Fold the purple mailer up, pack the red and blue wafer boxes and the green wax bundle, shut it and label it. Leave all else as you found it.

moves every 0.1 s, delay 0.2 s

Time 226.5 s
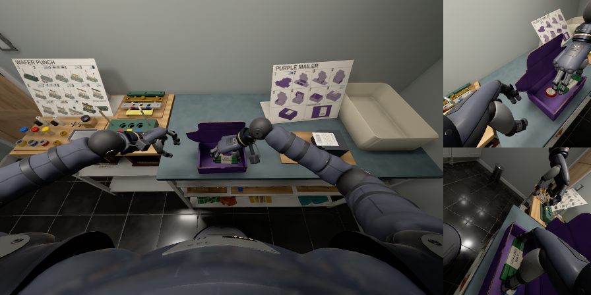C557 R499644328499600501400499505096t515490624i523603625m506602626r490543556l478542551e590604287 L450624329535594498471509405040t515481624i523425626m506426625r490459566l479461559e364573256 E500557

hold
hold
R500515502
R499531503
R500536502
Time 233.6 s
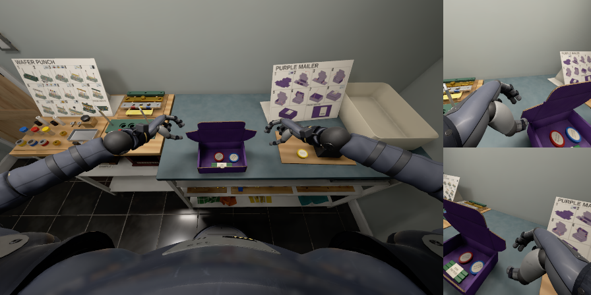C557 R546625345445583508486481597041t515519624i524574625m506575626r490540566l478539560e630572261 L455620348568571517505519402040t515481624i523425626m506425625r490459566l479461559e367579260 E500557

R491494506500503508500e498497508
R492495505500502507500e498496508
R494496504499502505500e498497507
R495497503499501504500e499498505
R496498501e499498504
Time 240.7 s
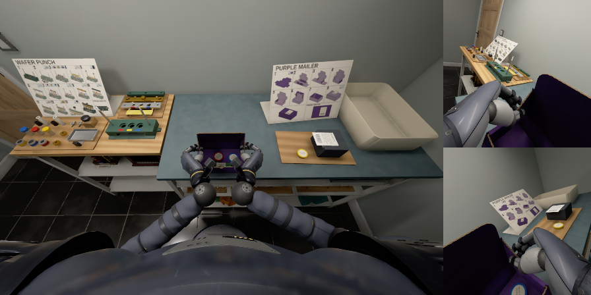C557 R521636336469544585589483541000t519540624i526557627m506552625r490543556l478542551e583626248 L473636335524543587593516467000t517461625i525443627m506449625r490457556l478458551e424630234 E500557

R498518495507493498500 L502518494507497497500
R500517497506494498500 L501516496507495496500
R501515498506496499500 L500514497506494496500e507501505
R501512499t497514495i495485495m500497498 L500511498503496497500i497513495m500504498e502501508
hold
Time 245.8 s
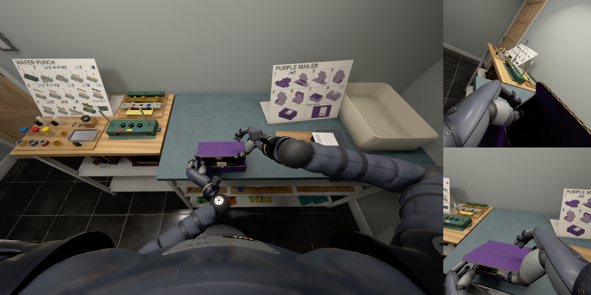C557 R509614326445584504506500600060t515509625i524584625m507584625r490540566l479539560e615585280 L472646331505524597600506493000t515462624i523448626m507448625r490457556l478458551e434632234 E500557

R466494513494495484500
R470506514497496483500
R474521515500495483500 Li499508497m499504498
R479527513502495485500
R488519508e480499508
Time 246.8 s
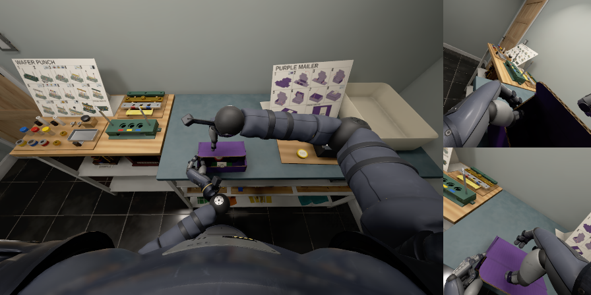C557 R489618335483598491495509600060t515509625i524584625m507584625r490540566l479539560e579579311 L472646331505525597600506493000t515462625i524448626m506448625r490457556l478458551e434632233 E500557

R503513491 Lt504468484i494518492m498514492
R503513490503500500500 Li496519491m498514492
R501510490506500500500 Lr500499499
R500511491507500500500 Lt502468483i494517491l500500499
R500512492507500501500
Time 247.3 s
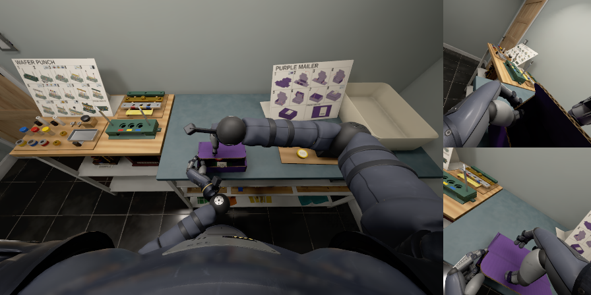C557 R490623331483598495495504600060t515509625i524584625m507584625r490540566l479539560e580582309 L472646331505525597600506493000t516461624i524449626m508449625r490457557l479459552e434632233 E500557

R501513494508500500500
R501514496509501500500t499501499
R501515497510501500500
R501515499510500500500
R500514501509500500500
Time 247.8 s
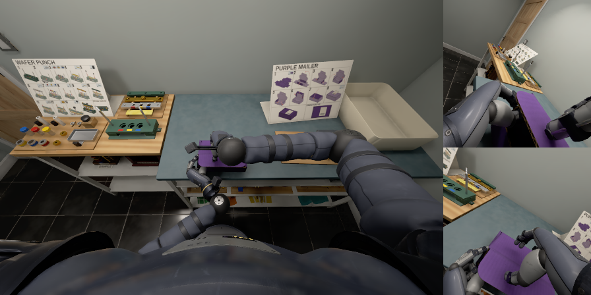C557 R489628329482598508496491600061t516508624i524584625m507584625r490540566l479539560e580586307 L472646331505524597600506493000t515461624i524449625m507449625r490457556l478459551e434632234 E500557

R500510501507500500500
R501502498501500500500t498500501e500499501
R501496495496500500500
R501492495493500500500t499499501
R501491496492500499500
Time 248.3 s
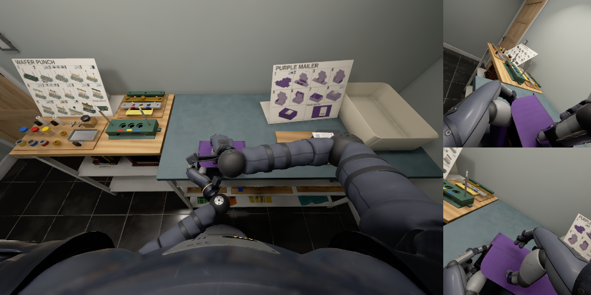C557 R490629328481597514495484599059t515510624i524584625m507584625r490540566l479539560e580588306 L472645331505524597600506493000t516461624i525449625m507449625r490457556l478459551e434632233 E500557

R500493495494500499500
R500495494496500500500
R500498496497500500500t500498500
hold
hold
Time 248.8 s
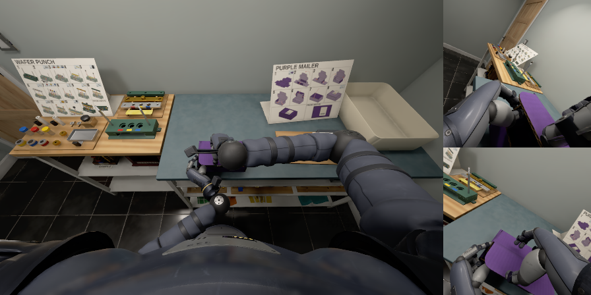C557 R490626325482598504495495600059t514510625i524584625m507584625r490540566l479539560e580587307 L472645331505524597600506493000t516461624i525449625m507449625r490457556l478459551e434632233 E500557

Rt501499500 Lt502476490i496511495m498510494
Lt500493498i499503499m499503499
Lt500501500i500499500m500499500
Lt500502500i501498500m500498500
Lt500503500i500497500m500497500
Lt500504500i500495500m500495500
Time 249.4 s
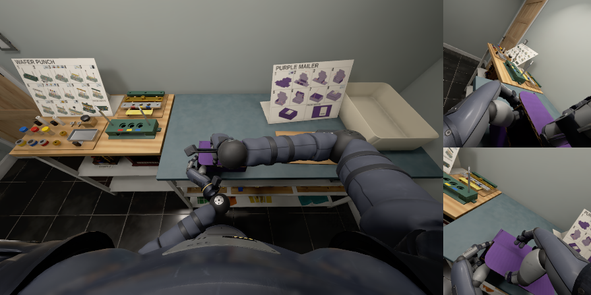C557 R490626325482598504495495600060t515509625i524584625m507584625r490540566l479539560e580587307 L472646331505525597600506493000t516463625i525447626m507448626r490457556l478459551e434632233 E500557

Lt500510500i500487500m500487500r500500503l500501501
Lt499507500i499490500m499489500r500502506l500502505
Lt499504500r500504505l500501504
Lr500502505l501501506
L500500498r500499503
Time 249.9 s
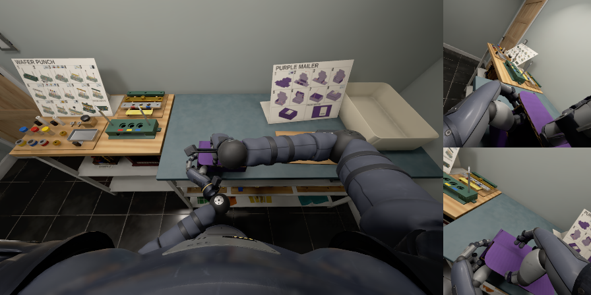C557 R490626325482598504495495600060t515509625i524584625m507584625r490540566l479539560e580587307 L472645331505525597600506493021t515472625i524436625m507435625r490458560l478460554e434632233 E500557

L500499491r500499503l501501504
L500498483r500500502l500500502
L498497476
Rt500500499 L496497475r500501501
L497498484
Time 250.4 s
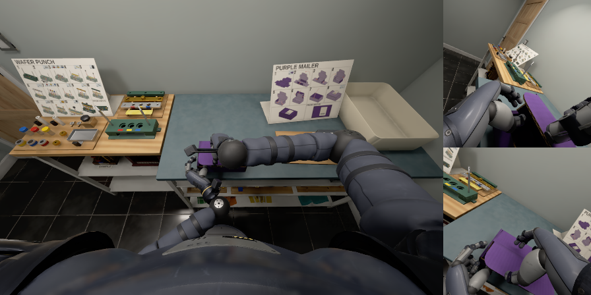C557 R490626325482598504495495600060t515509625i524584625m507584625r490540566l479539560e580587306 L472645326505525597600506493022t515472625i524435625m507434625r490459565l479461559e433631228 E500557

hold
hold
hold
Rt500500501
Rt499501501 L496499501500502502500t500504500i500495500m500496500
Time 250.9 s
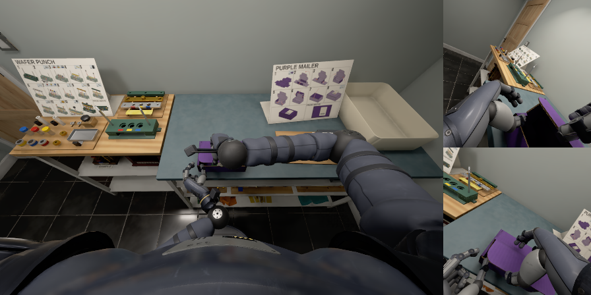C557 R490626325482598504495495600060t515509624i524584625m507584625r490540566l479539560e580587307 L471644320505525597600506493022t515472625i524435625m507434625r490460566l479461559e431631226 E500557

L479496504499510508500t500513500i500487500m500487500
L464492508498519514500t500520500i500479500m500480500e433484503
L460489511497522517500t500525500i500475500m500476500e423475507
L463487513497522518500t500525500i500474500m500474500
Rt500502500 L470487514497522518500t500521498m500479499
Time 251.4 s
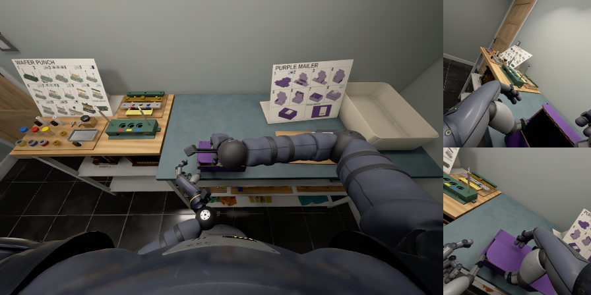C557 R490626325482598504495495600061t515508625i524584625m507584625r490540566l479539560e580587307 L461642322519528594595520474054t515487625i524418626m507418626r490460566l479461559e408625227 E500557

L476487515498522518500
L481487517499522518500i500496499
L484487519499522517500m500499500
L488488521499523517500
Rt500502500 L492489523499523518500
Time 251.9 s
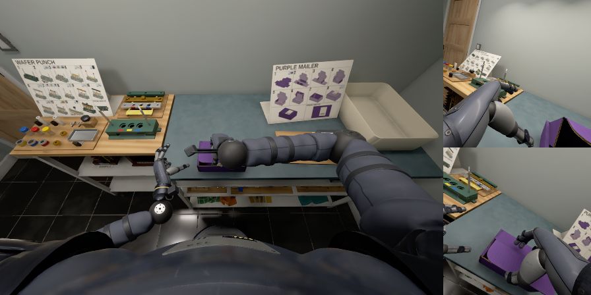C557 R490626325482598504495495600060t515509625i524584625m507584625r490540566l479539560e580587307 L449637329541542581569544442096t515512623i524396625m507394625r490460566l479461559e383609233 E500557

L497489524500522517500
L501490525500522517500
L505492526501523517500e491480524
L508494527501523517500
L511496527501523516500
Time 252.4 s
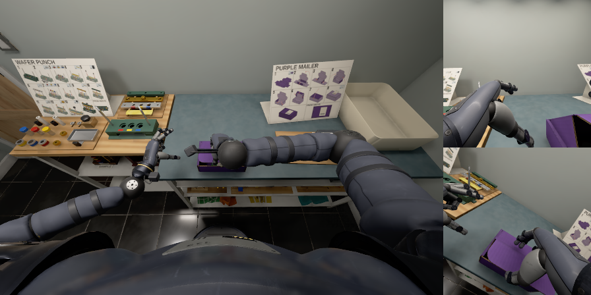C557 R490626325482598504495495600060t515509624i524584625m507584625r490540566l479539560e580587307 L447631342556560557517559421096t515512623i524394624m507394625r490460566l479461559e369589247 E500557

L515498527500523516500
L518500526500523517500
L521501525501523517500
L525505522501523516500
L528507520500523516500
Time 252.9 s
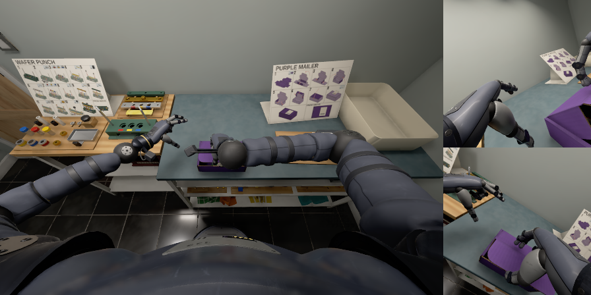C557 R490626325482598504495495600060t515509624i524584625m507584625r490540566l479539560e580587307 L454631356554577534464558426096t515512623i524394624m507394625r490460566l479461559e373589264 E500557

L531510518499523517500
L534512515499523518500
L538515511499522518500
L541518507499521518500
L544521501499521519500
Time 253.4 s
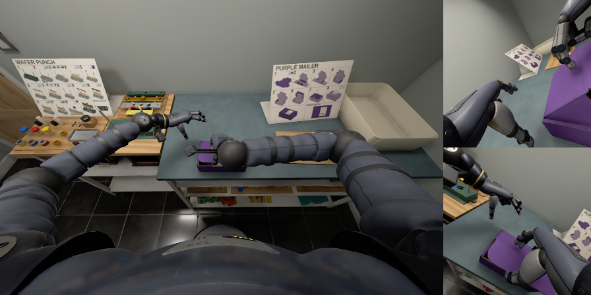C557 R490626325482598504495495600060t515509624i524584625m507584625r490540566l479539560e580587307 L470636365538592513422539452096t515512623i524394624m507394625r490460566l479461559e389590287 E500557

L547524496498521519500
L551527491497520519500
L548526488498518518500
L529515492499511511500
L509504497
